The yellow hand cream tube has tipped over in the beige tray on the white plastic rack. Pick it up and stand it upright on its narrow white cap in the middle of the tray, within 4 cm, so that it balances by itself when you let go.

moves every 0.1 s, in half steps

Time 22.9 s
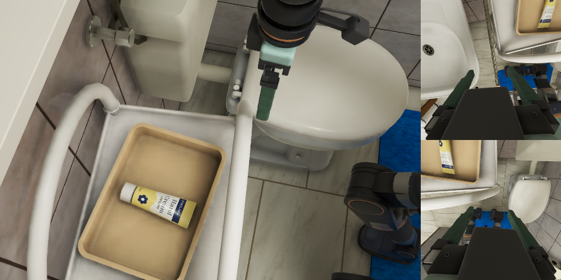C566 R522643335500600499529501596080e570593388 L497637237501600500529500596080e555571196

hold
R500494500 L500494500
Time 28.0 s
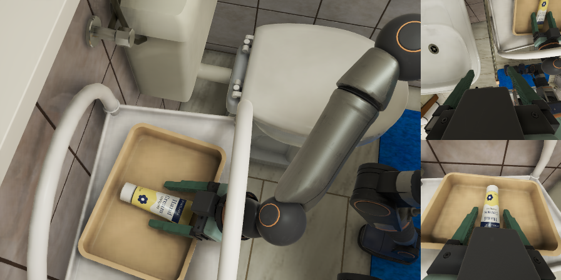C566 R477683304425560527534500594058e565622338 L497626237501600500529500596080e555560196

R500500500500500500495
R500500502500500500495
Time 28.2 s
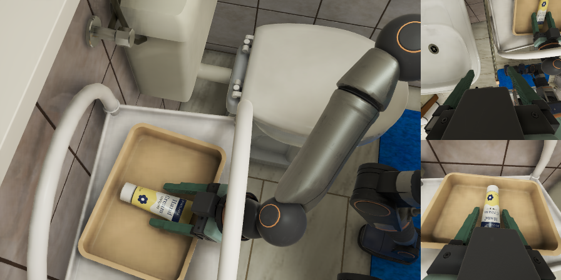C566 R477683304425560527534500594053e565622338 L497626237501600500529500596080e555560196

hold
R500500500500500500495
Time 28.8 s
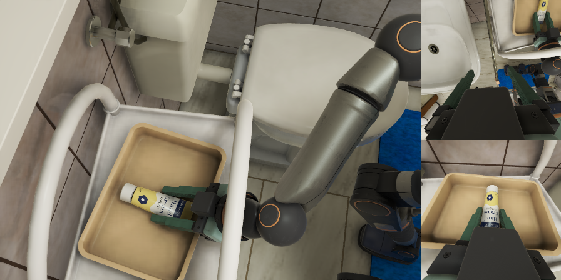C566 R477683304425560527534500594040e565622338 L497626237501600500529500596080e555560196

hold
R500500500500500500495
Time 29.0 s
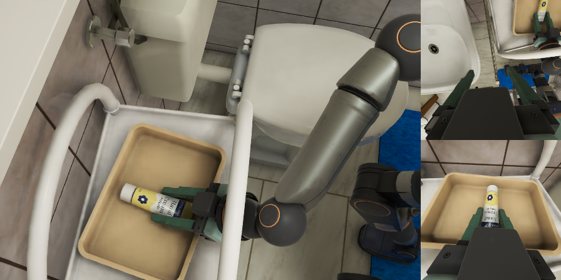C566 R477683304425560527534500594037e565622338 L497626237501600500529500596080e555560196

hold
hold
R500500500
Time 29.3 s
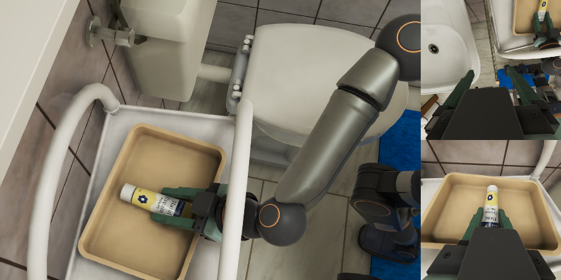C566 R477683304425560527534500594036e565622338 L497626237501600500529500596080e555560196

R500500500500500500490
R500500500500500500490
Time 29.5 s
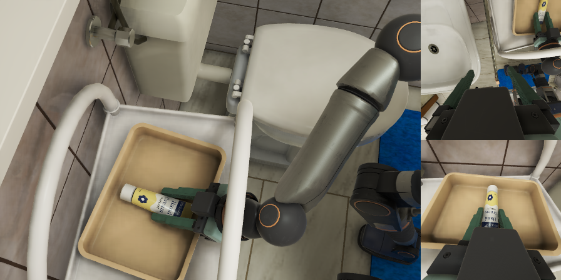C566 R477683304425560527534500594034e565622338 L497626237501600500529500596080e555560196

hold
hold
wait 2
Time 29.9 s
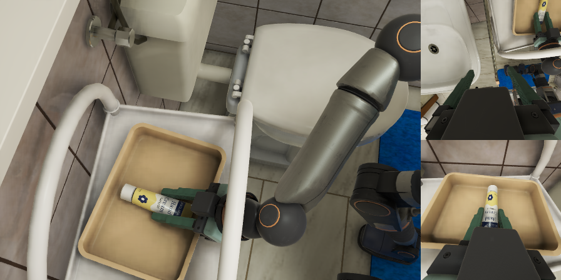C566 R477683304425560527534500594033e565622338 L497626237501600500529500596080e555560196

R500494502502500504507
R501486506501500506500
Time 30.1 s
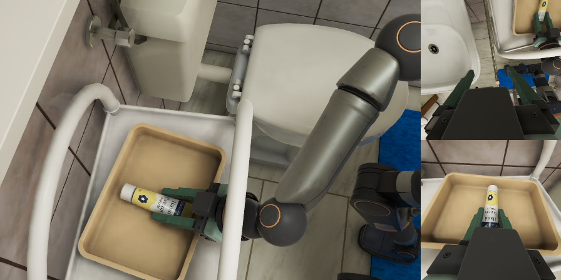C566 R477683304424559527534500594034e565622338 L497626237501600500529500596080e555560196

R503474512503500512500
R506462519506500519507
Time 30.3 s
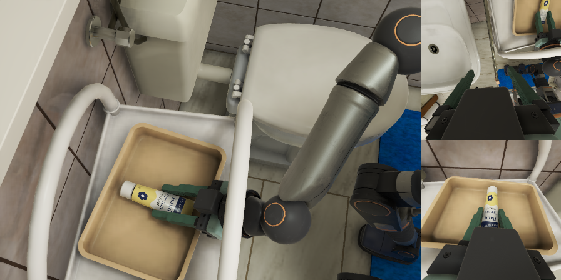C566 R477680306422555528534500594036e564621341 L497626237501600500529500596080e555560196

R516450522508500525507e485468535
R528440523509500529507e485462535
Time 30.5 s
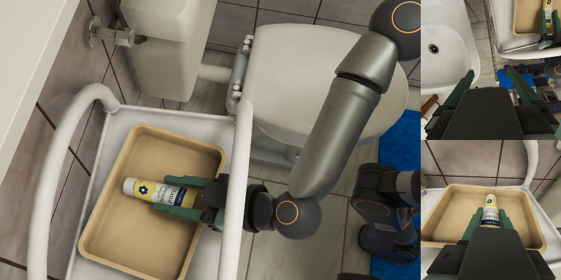C566 R478677307418550529534500594038e563617345 L497626237501600500529500596080e555560196

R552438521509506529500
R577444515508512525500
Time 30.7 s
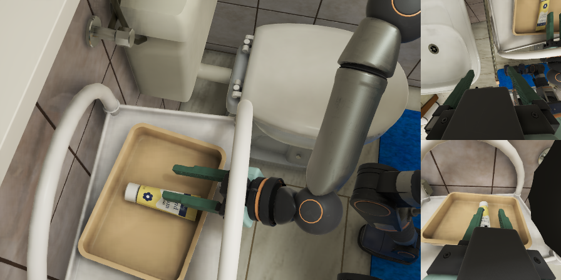C566 R484668310413536532535501594034e562614349 L497626237501600500529500596080e555560196

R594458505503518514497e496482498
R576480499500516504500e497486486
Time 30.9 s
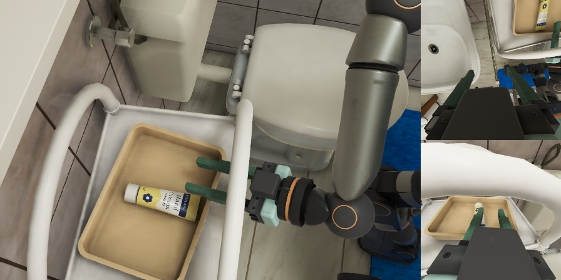C566 R495663311412531537540502592031e561612350 L497626237501600500529500596080e555560196

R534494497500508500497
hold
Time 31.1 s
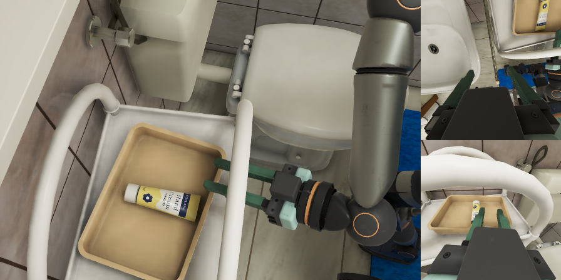C566 R499662311414531540543503590028e561611348 L497626237501600500529500596080e555561196

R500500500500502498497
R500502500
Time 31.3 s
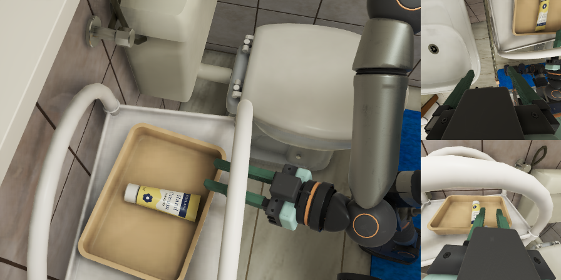C566 R499662311414531540543502590025e561611348 L497626237501600500529500596080e555561196

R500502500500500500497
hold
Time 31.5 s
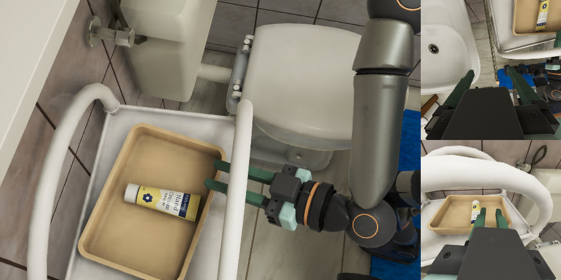C566 R499663311414531541543502590022e561611348 L497626237501600500529500596080e555560196

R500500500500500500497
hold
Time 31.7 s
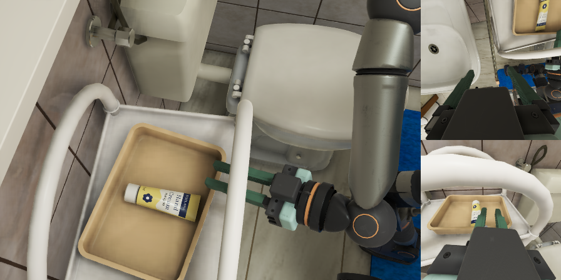C566 R499663311414531540543502590019e561611348 L497626237501600500529500596080e555561196

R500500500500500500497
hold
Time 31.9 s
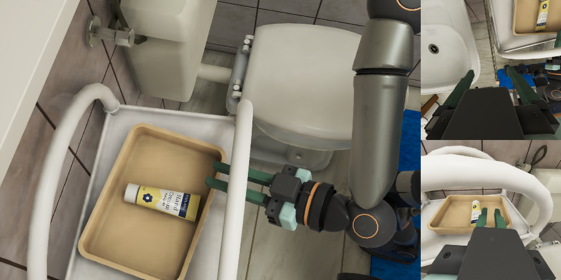C566 R499663311414531541543502590016e561611348 L497626237501600500529500596080e555561196

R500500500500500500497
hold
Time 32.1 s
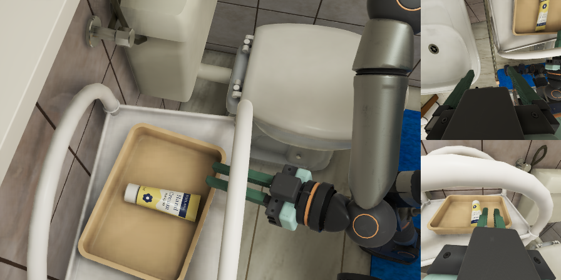C566 R499663311414531541543502590013e561611348 L497626237501600500529500596080e555561196

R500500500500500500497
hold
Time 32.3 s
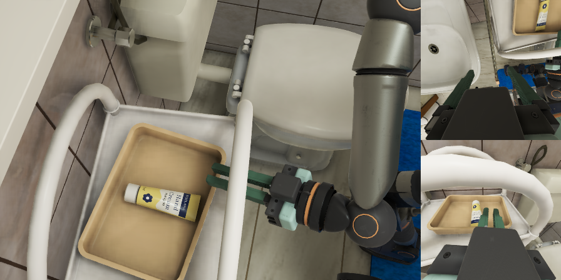C566 R499663311414531541543502590010e561611348 L497626237501600500529500596080e555561196

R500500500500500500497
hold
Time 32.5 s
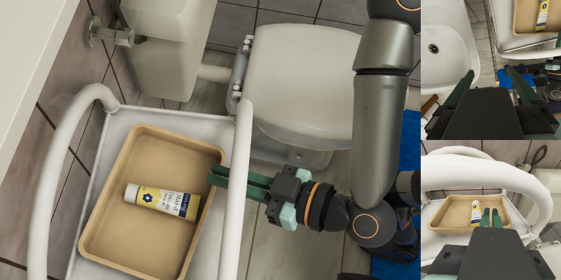C566 R499663311414531541543502590005e561611348 L497626237501600500529500596080e555561196

R500500500500500500540
R500500500500500500540
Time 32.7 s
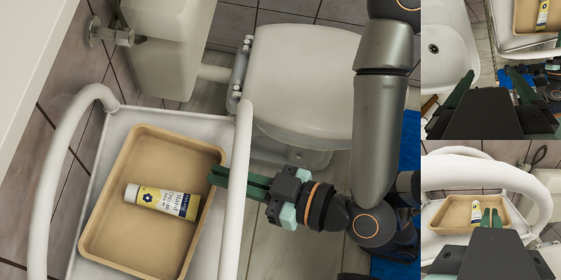C566 R499663311414531541543502590009e561611348 L497626237501600500529500596080e555561196

R500500500500500500540
R500500500500500500540
